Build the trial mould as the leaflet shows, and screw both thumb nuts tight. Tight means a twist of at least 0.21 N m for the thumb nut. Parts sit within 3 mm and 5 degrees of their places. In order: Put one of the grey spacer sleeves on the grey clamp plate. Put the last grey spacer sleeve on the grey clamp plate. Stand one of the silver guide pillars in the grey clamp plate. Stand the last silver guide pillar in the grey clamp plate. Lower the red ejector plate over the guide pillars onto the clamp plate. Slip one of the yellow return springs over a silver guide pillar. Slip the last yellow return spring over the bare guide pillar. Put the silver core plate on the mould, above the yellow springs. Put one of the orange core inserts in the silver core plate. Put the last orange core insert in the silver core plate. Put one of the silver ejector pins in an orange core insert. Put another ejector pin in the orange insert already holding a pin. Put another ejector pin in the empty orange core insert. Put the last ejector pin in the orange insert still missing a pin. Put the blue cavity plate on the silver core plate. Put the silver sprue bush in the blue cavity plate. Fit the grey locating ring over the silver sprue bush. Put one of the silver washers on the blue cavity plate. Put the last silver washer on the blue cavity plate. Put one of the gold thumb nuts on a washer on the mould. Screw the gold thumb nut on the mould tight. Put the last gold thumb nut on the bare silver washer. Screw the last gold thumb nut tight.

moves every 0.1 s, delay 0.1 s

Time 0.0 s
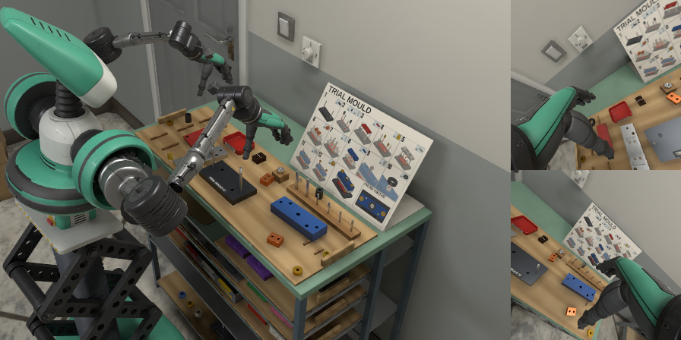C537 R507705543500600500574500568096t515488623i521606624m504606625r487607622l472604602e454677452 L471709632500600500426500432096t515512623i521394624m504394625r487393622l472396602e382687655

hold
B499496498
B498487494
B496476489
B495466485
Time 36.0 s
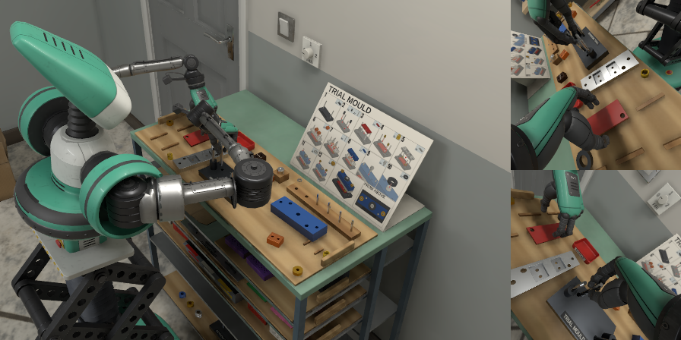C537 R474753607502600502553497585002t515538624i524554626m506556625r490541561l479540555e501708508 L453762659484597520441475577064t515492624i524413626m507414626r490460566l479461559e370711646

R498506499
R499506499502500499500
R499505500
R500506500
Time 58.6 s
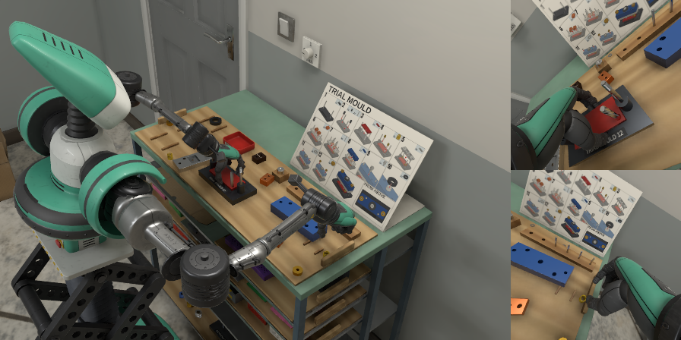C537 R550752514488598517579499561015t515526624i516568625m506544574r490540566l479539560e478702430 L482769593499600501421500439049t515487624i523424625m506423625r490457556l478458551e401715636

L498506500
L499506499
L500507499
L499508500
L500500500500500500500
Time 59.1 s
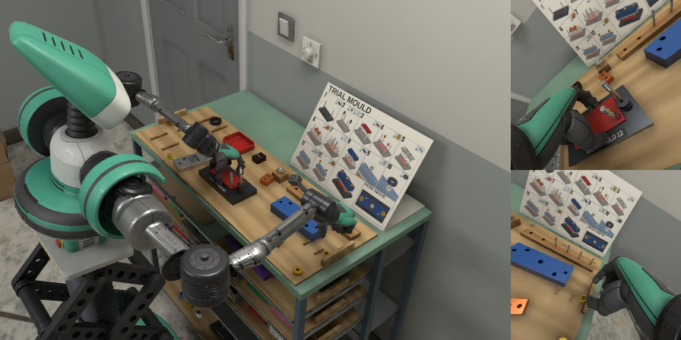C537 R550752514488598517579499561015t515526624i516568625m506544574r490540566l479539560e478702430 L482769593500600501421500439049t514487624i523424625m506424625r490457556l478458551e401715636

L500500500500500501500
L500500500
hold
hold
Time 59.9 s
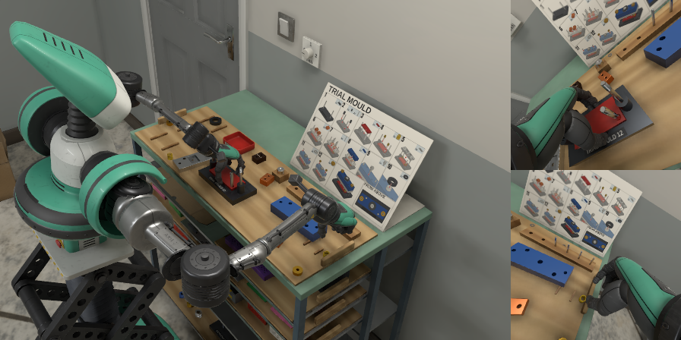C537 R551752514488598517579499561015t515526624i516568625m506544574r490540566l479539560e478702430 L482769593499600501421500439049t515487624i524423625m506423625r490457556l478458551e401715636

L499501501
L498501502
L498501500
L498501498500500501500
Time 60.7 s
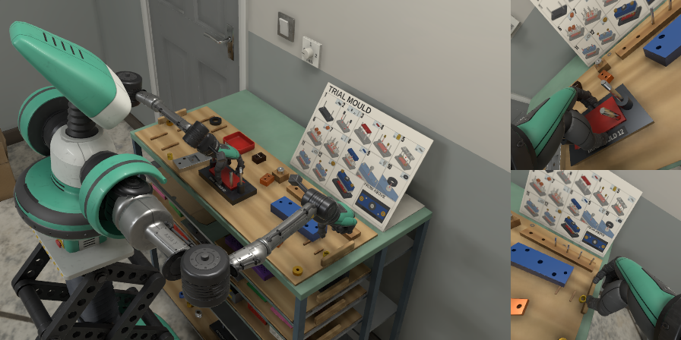C537 R551752514488598517579499561015t515526624i516568625m506544574r490540566l479539560e478702430 L482769593498600502420499440049t515487624i523424625m506423625r490457556l478458551e401715636

L499503499
L501503499500500502500
L501503500
L499499500500500499500
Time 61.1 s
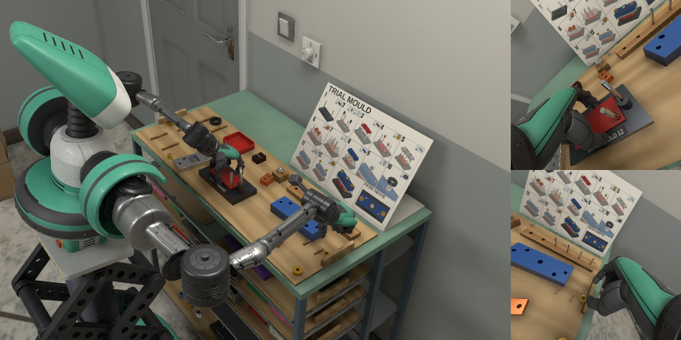C537 R551752514488598517579499561015t515526624i516568625m506544574r490540566l479539560e478702430 L482769593498600502420499440049t515487624i523424625m506423625r490457556l478458551e401715636

hold
hold
hold
hold
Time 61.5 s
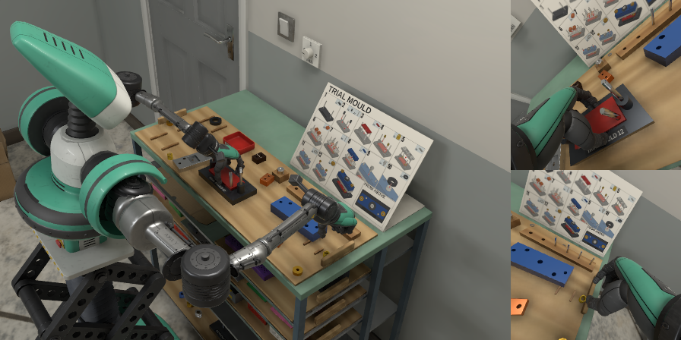C537 R551753514488598517579499561015t515526624i516568625m506544574r490540566l479539560e478702430 L482769593499600502420500440049t515487624i523423625m506423625r490457556l478458551e400715636

hold
L501500500500500501500
L502500499
L502500499
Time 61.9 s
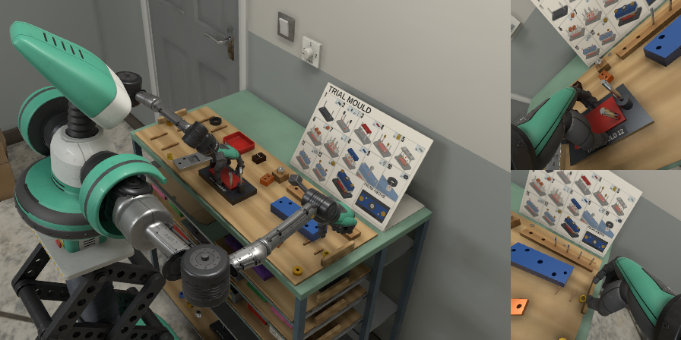C537 R551753514488598517579499561015t515526624i516568625m506544574r490540566l479539560e478702430 L482769593498600502420500440049t515487624i523423625m506423625r490457556l478458551e400715636

L501500501
L499500502
L498501500
L499501498
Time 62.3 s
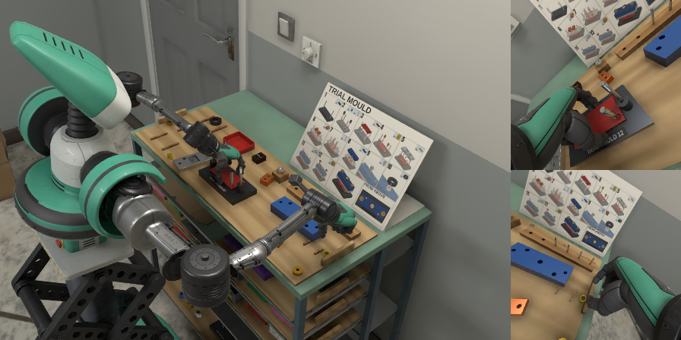C537 R551753514488598517579499561015t515526624i516568625m506544574r490540566l479539560e478702430 L482769593498600502420499440049t515487624i524423625m506423625r490457556l478458551e401715636

L501501499
L502501501
L499501501
L498502500
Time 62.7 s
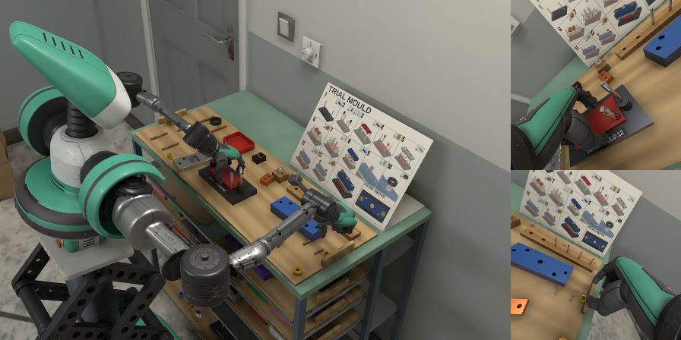C537 R551752514488598517579499561015t515526624i516568625m506544574r490540566l479539560e478702430 L482769593498600502420500440049t515487624i523424625m506423625r490457556l478458551e401715636

L500502499
L501502499
L500502501
L500503502
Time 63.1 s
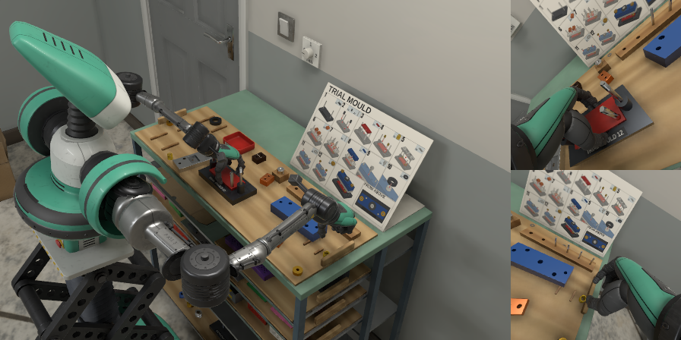C537 R551752514488598517579499561015t515526624i516568625m506544574r490540566l479539560e478702430 L482769593498600502420500440049t515487624i523424625m506423625r490457556l478458551e401715636

L500504501
L500500500500500500500
L500499500500500501500
hold
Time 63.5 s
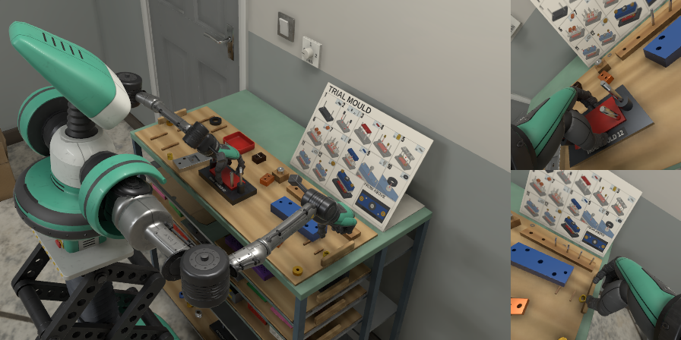C537 R551752514488598517579499561015t515526624i516568625m506544574r490540566l479539560e478702430 L482769593499600502420500440049t515487624i523424625m506423625r490457556l478458551e401716636

hold
hold
hold
R500509500 L499500500t501483498i499508499m500508498
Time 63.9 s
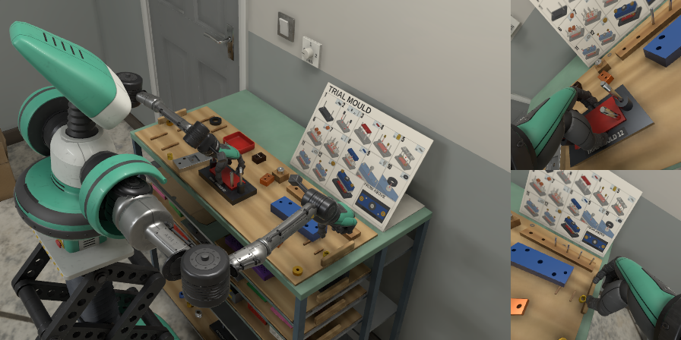C537 R551753514488598517579499561015t515526624i516568625m506544574r490540566l479539560e478702430 L482769593498600502420499440049t515487624i524424625m506423625r490457556l478458551e401715636

R500518500500500501500 L499501499t501492499i500504499m500504499
R500526500 Lt500501500i500499500m500499500
R501528500 L500500500t500501500
R500531500 L500496500t500501500i500498500m500498500
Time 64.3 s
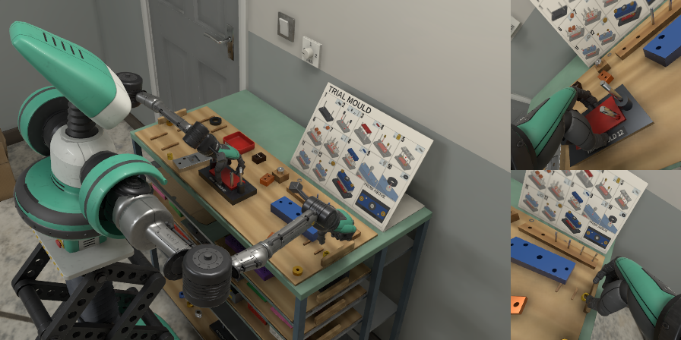C537 R551760514487598517579500561015t515526624i516568625m506544574r490540566l479539560e479703431 L482769593498600502420500440051t515489624i523423625m507423625r490457556l478458551e401716636

R500530500 L500491500t500501500i500497500m500498500
R500526500 L500484500t500503500i500496500m500496500
R500520500 L499481500i500494500m500494500r500502504l500501501
R499510500 L500486500t500501500i500496500l501502505
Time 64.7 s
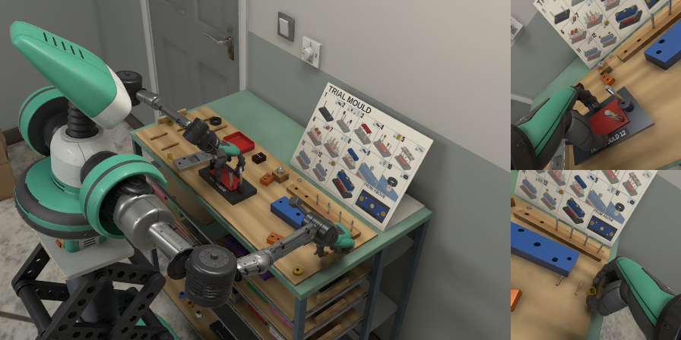C537 R551772514487598517579500561015t515526624i516568625m506544574r490540566l479539560e480705432 L482765593498600502420499440057t515491624i523419625m507419625r490457556l478458551e401714636

Lr500502507l500501504
Lr500501505l500501503
R500500500 Lr500500504l500500502
Rt500502500i499499500 Lr500500502
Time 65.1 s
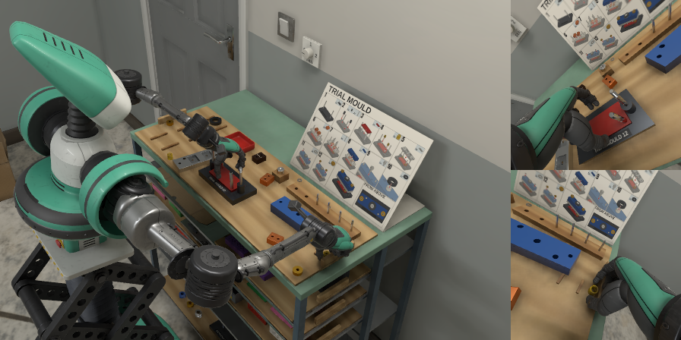C537 R551773514487598517579500561015t515526624i516568625m506544574r490540566l479539560e480705432 L482763593498600502420499440061t515491624i524416625m507415625r490460563l478460555e401713636

R500500499t500504500i500496500 Lr500500502l501500502
Lr500500502
R500500499t500504500i500496500 Ll500500502
Rt500503500i500496500 Lr500500501
Rt500503500i500496500
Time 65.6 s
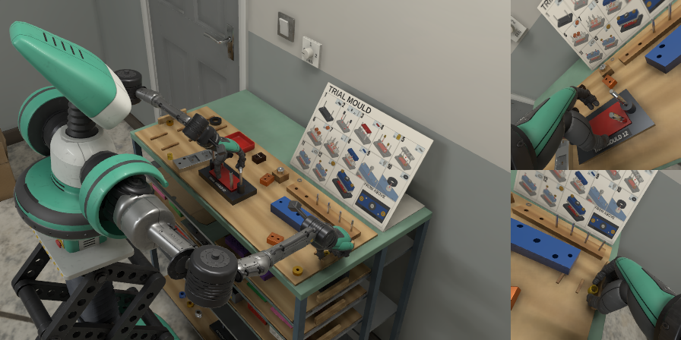C537 R551774514487598517579500561010t515530624i515565625m506544574r490540566l479539560e480705432 L482763593498600502420499440061t515491624i524416625m507415625r490459565l479460558e401713636

Rt499503500i500496500 Ll501500501
Rt499503500i500495500
Rt500502499i500497499
Rt501505498i501495498m500500497r500500497l500500498 Lt500499500
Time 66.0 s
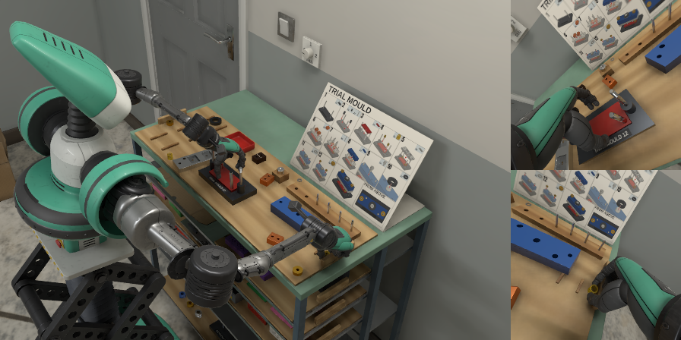C537 R551774514487598517579500561006t515532624i515562626m506544574r490540566l479539560e480705432 L482763593498600502420499440061t515491624i524416625m507415625r490460566l479460559e401713636

Rl501500497
R500498500t501507499i501494499m500500497r500500497 L499498501t500497500i500503500m500503500
R500490500t500505499i500496499m500500497r500500497l501500497 L494490504500501500500t500492500i500508500m500509500
R499480501m500500497 L488479508500502500500t500488500i500512500m500512500
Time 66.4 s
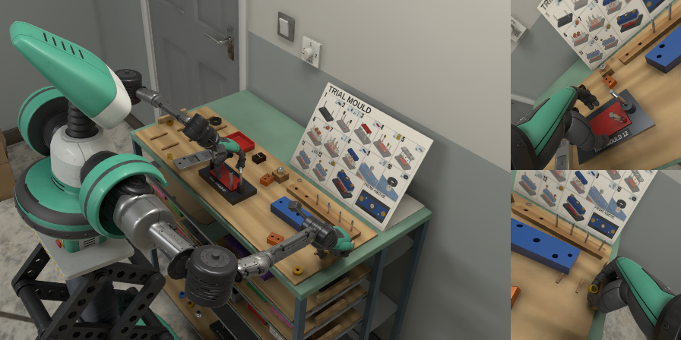C537 R551774514487598517579500561005t516532624i516561625m506544571r490540563l479539557e480705432 L482763593498600502420499440059t515490624i524416625m507416625r490460566l479460559e401713636

R492469508t500504499m500500497r500501498l500501498 L480467513500504500500t500489500i500511500m500511500e478483513
R484464518 L474460518500505500500t501496500i500502500m500502500e469480516
R474470531 L468459522499506500500t500501500i500501500m500502500e459481517
R467479540 L464465526499507500500t500498500i500501500m500502500
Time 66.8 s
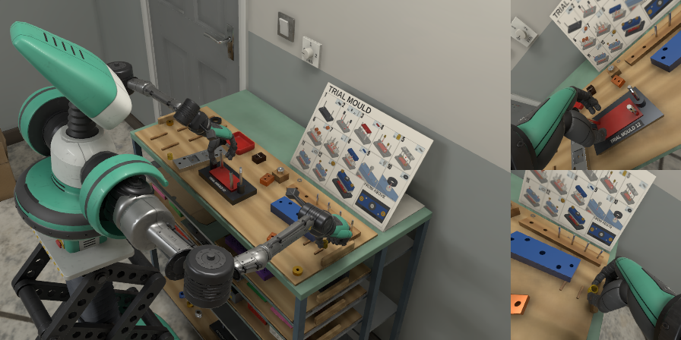C537 R548763517487598517579500561005t515532624i515561625m507544568r490541561l479540555e479704431 L475751598498600502417500444036t515479624i524428625m507428626r490460566l479460559e392707641

R463485545 L459482529499508500500t500495499i500504499m500505499r500500499
R463487545 L456499531499508500500t500498500i500502500m500502500r500501500
R463487545 L456517530499508500500t500497500i500502500m500502500r500501500
R463486545t501506499i501495499r500501499 L459527528499508500500t501492499i500504500m500504499r500500498l500500498
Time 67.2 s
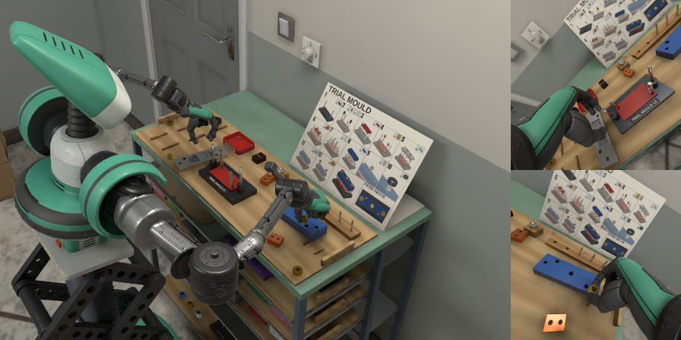C537 R534756534487598517579500561005t515532624i515561625m507544568r490541561l479540555e483705434 L459743609499600501412500452031t515477624i524430625m507431625r490460566l479460559e369705647

R463486545i501494499m500500499 L461533526499507500500t500499500i500499500m500499500r500499500l500501500
R463486545t501507498i501493498r500501498l500501499e522505530 L462535526499507500500t500502500i500498500
R463487545t501507498i501492498m500500498l500501498 L463535526500507500500
R463486545499499500500m500500498r499501498 L465532525500507500500r500500501
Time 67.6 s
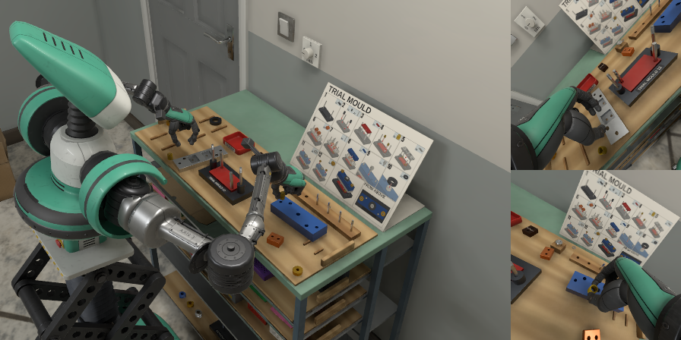C537 R519750553487598517579500561005t515533624i516561626m507544567r490542560l479540554e491708444 L443755620500600500407500462029t515474624i524430625m507431625r490460565l479461559e341707644

R463487545t502508498 L471526519499505500500
R464487544 L480518514499503500500
R464488544e516501552 L490509507500502500500
R463491545e512499556
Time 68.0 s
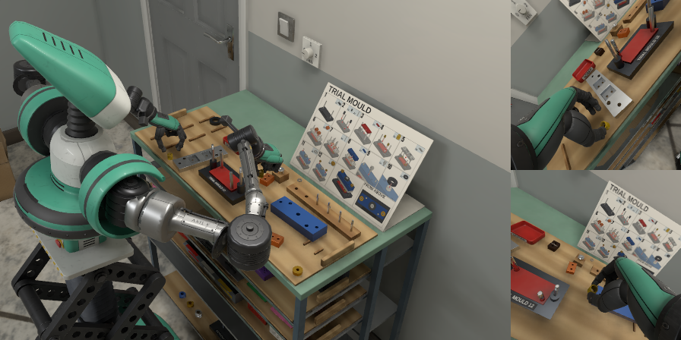C537 R504745571487598516579500562005t516533624i516560626m507544565r490542558l478541553e500710463 L431766629500600500405500469032t515477624i524429625m507430625r490460566l479461559e325705636

R462498545t501507498i501494498e508501557
R463505545t500505499i500496499e503504557
R463510545m500500501r500499501l500499501e499505555 L500500500
R464511543m500500502r500499502e494505554
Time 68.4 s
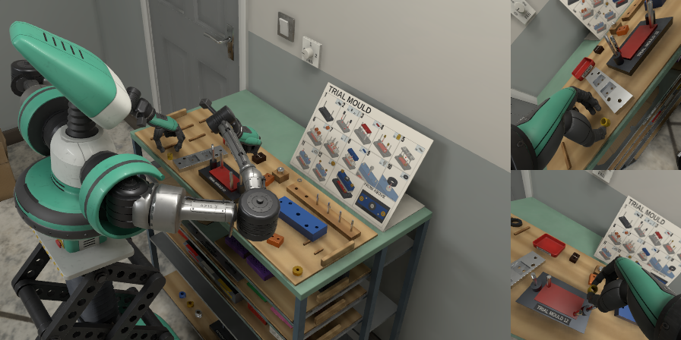C537 R489743589487598516579500562005t516533624i516560626m507544565r490542558l478541553e504711486 L430767629500600500405500470032t515477624i524429625m507430625r490460566l479461559e324705636

R469510536l501499502e492504545
R476508527t501505499i501494498
R486504517i501493498
R493502508t501504499i501495498
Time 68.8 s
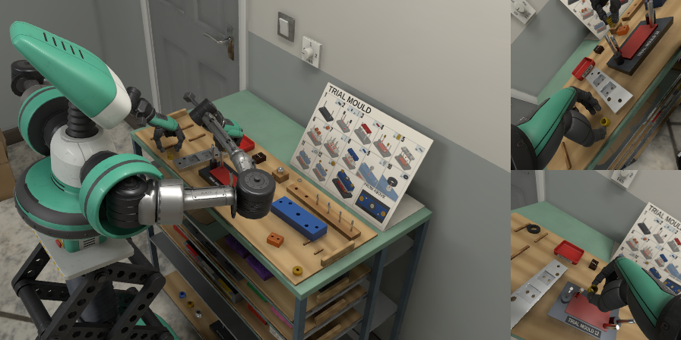C537 R477747605487598516579500562005t515533624i515561626m507544567r490541560l479540554e501712504 L430767630500600500405500470032t515477624i524429625m507430625r490460566l479461559e324705636

R498501503t501505499
Rm500500501
hold
hold
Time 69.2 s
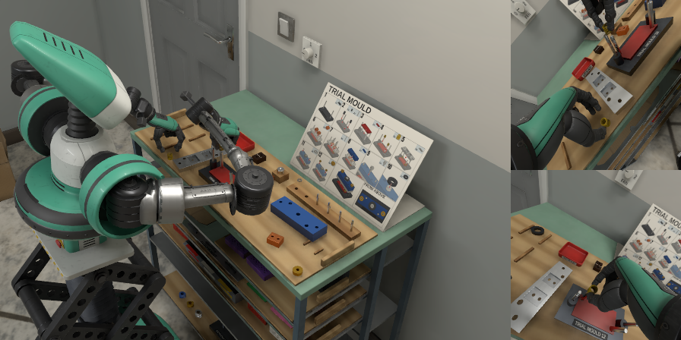C537 R475748607487598516579500562005t515532625i516561625m507544567r490541560l479540555e500713507 L430767629500600500405500470032t515477624i524429625m507430625r490460566l479461559e324705636

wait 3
R499500500
R499503500499500500500
R499505499498500501500
R500506499
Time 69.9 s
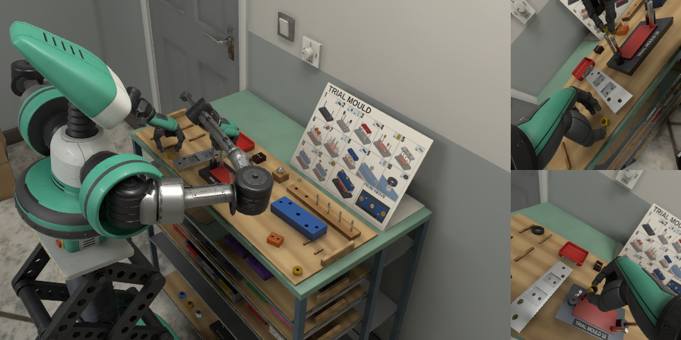C537 R475749607487598515579501562005t515532625i516561625m507544568r490541560l479540555e500713507 L430767629500600500405500470032t515477624i524429625m507430625r490460566l479461559e324705636

R501505500
R502505500
R501504500
R500504500
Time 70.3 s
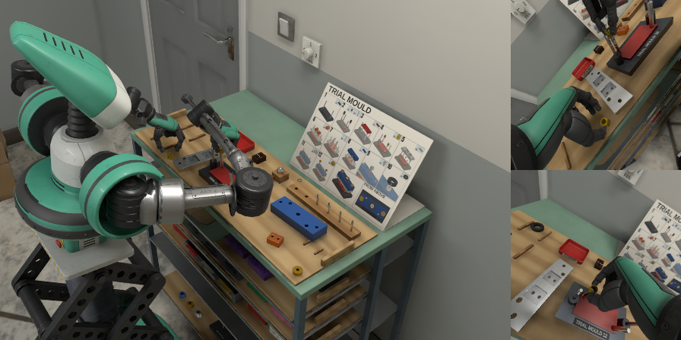C537 R475751607486598514579502562005t515532625i516561625m507544568r490541560l479540555e500714507 L430767629500600500405500470032t515477624i524429625m507430625r490460566l479461559e324705636

R499504500
R500503500
hold
hold
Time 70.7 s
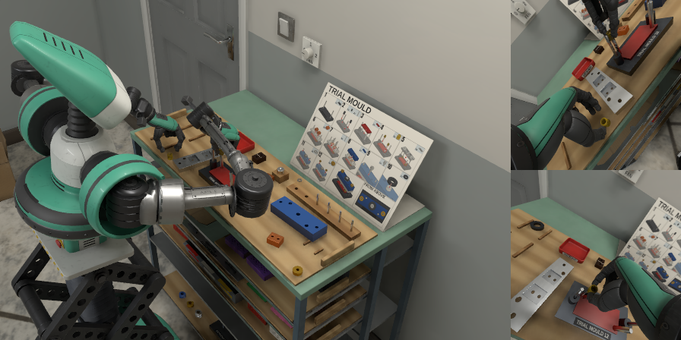C537 R475753607486598515579502562005t515532625i516561625m507544568r490541560l479540555e500715507 L430767629500600500405500470032t515477624i524429625m507430625r490460566l479461559e324705636

hold
R500510500
R500521500
R500528500499500500500
R501528500e498509499
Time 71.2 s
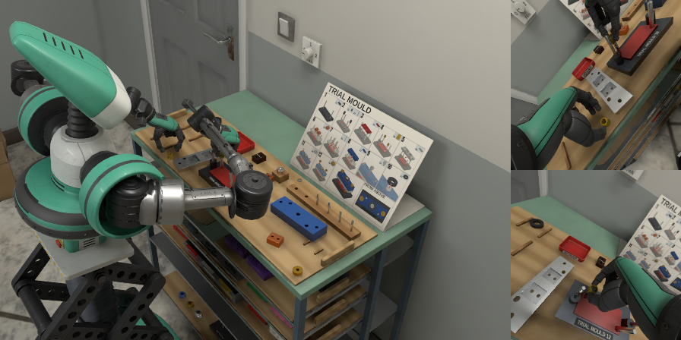C537 R475757607486598514579502562005t515532625i516561625m507544568r490541560l479540555e500717507 L430767629500600500405500470032t515477624i524429625m507430625r490460566l479461559e324705636

R500522500e499506499
R500513499
R500506499
hold
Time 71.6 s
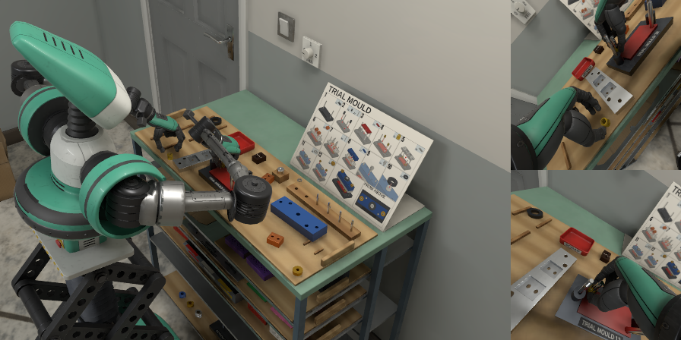C537 R475766607486598514579502562005t515532625i516561625m507544568r490541560l479540555e499720507 L430767629500600500405500470032t515477624i524429625m507430625r490460566l479461559e324705636

R500500500
hold
Rt501504499i500497500 L500501500t500498500i500502500m500503500
Rt500501500i500499500 L500507500t500496500i500504500m500505500
R500501500t500499500i500501500 L499513499t500496500i500504500m500505500
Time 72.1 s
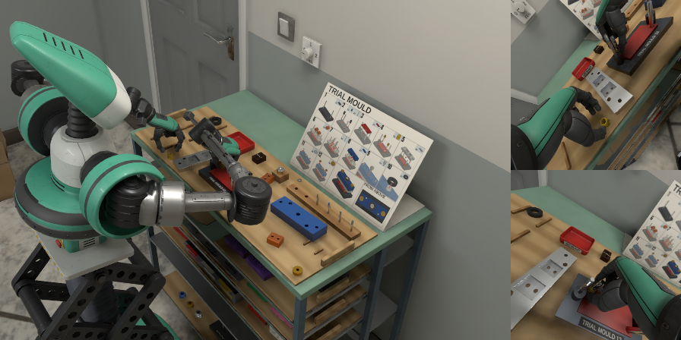C537 R475766607486598514579502562005t516532625i516561626m507544568r490541560l479540555e499720506 L430767629500600500405500470030t515476624i524430625m507431625r490460566l479461559e324705636

Rt500498500 L499515499t500496500i500504500m500505500
R500499500t500498500i500502500 L500514499500500499500t500497500i500504500m500505500
R500493500t500497500i500503500 L500508500t500497500i500504500m500505500
R499486500t500497500i500504500 Lt500497500i500504500m500505500
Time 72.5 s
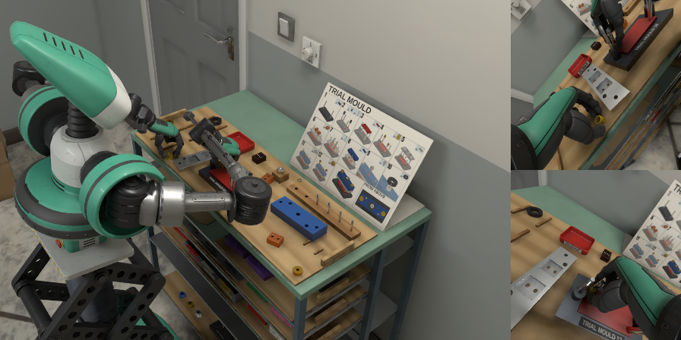C537 R475766607486598514579502562008t515530625i516562625m507544568r490541560l479540555e499720506 L430773629500600500405500470020t515471624i524435625m507438625r490460566l479461559e325706636

R499474500t500497500m500500502r500500502l500500502 Lt500496500i500504500m500505500
R499464500i499502500l500499503 Li500504500m500505500
R500462500 Lt500496500i500505500m500506500
R500468500m499500502r500500502l501499502e501484504 Lt499501500i500505500m500501500
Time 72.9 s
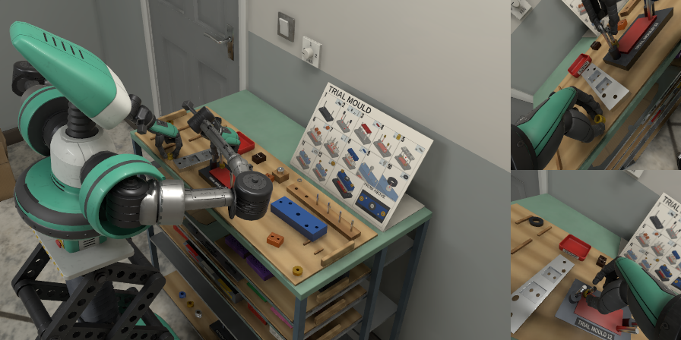C537 R475755607486598514579502562013t515527625i515566625m507544570r490541562l478539557e500717507 L430773629500600500405500470012t516469624i524440625m507443626r490460566l479461559e325706636

R500481500r500500502l500500502e501488502 Lt500498500i500501500m500502499
R500492500m500500502r500500502 Lt500493498i499501499m499503498r500500499l500499499
Rm500500502r500500502 Lt501487496i499502498m499505497r500500497l500500497
Rm500500502 Lt501490497m499504498l501500497
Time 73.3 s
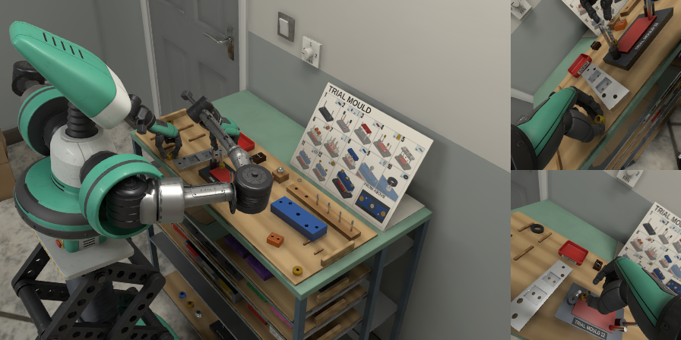C537 R475748607486598514579502562013t515527625i515566625m506544571r490541564l478539559e500712508 L430773629500600500405500470011t515468624i524441625m506444626r490460566l479461559e325706636

Rm500500502l501500501 Li500504499m500505498r500500497l501500497
Rt500498500i500504501m500500503 Li499505499r500500497l501499497
Rt499487502i500516502m499502518r500499500 Lt500493498
Rt500473501i502527501m498521541 Lr500500497l500500498
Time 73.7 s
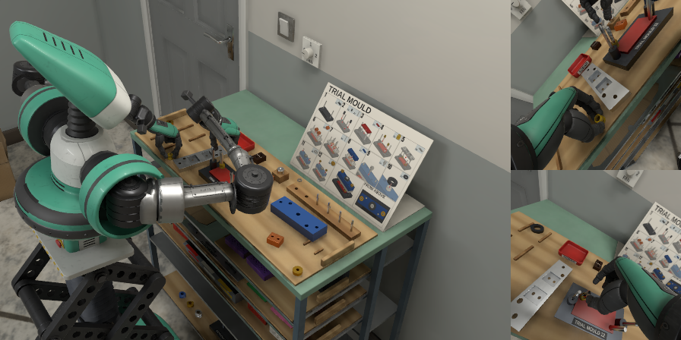C537 R475748607486598514579502562016t515526625i515569626m506544575r490541565l479539560e500712508 L430773629500600500405500470009t516467624i524441625m506444625r490460562l479460555e325706636

Rt500469499i505529499m499550547r500499501 Lr500500497l500500498
Rt501473497i507523497m499553533
Rt500484497i507514497m502543512
Rm502521501 Lt499492498r499499498l500499499
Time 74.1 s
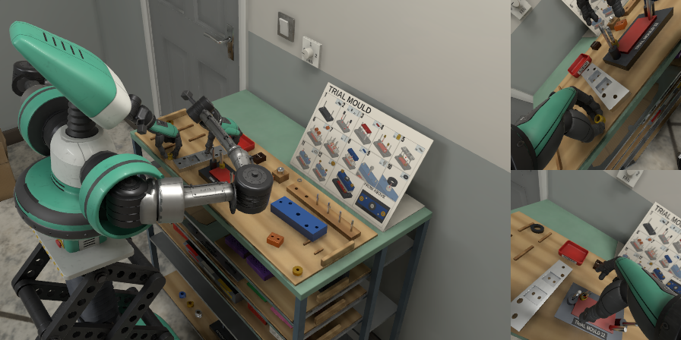C537 R475748607486598514579502562090t515492624i521602625m505592626r490540566l479539560e500712508 L430773629500600500405500470010t516467624i523441625m506445625r491460559l479460553e325706636

hold
Rt500501500i500496501m500499499
R505500492500501500500t500507501i500490501m500492499
R512499481499503499500t500512501i500486501m500488500 Lr500498499l500499499
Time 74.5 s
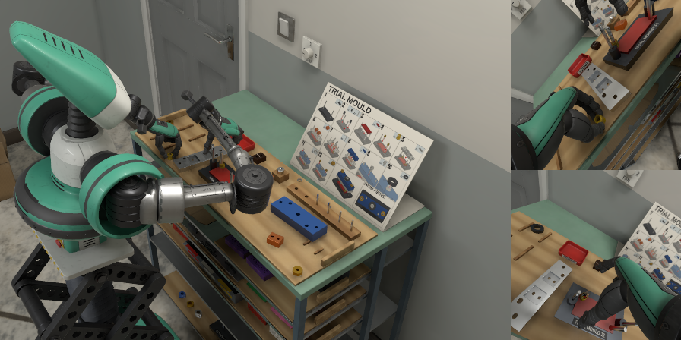C537 R475748607486598514579502562096t515488623i524605624m506605625r490540566l479539560e500712508 L430773629500600500405500470010t515468624i523441625m506445625r490459557l479459552e325706636

R522499466499504499500t500515501i500488500m500487500
R527499456498505498500t500513500i500489499m500487500
R531501450497505498500t500512500i500489500m500488500e507496450 L501492499
R532502450497506498500t500505500i500498500m500498500e504495448 L503483498500499500500
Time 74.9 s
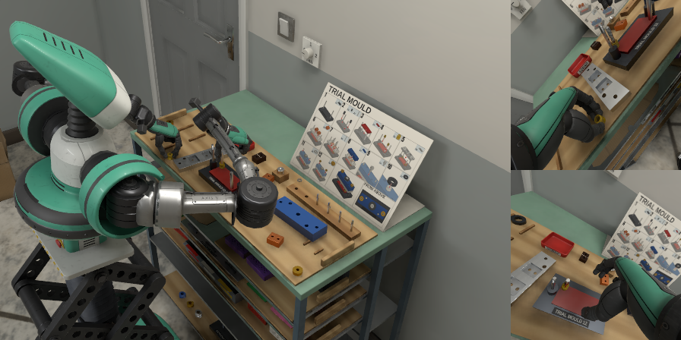C537 R484748592489599513582502557067t515505624i523587625m506587625r490540566l479539560e503713496 L430773629500600500405500470010t515468624i523441625m506445625r490457556l478458551e325706636

R532505450497506498500t500502500i500498500m500499500e500496446 L512474490500495500500
R531508450497506498500t500501500m500499500e496498446 L524470480500490501500
R532510450497505498500t500505500i500496500m500496500r500500499l500500499e491497447 L534469471500486501500t500490497e552507525
R532512451497505499500t500503500r501500500e487498449 L539471467500484500500t500489497i499505498
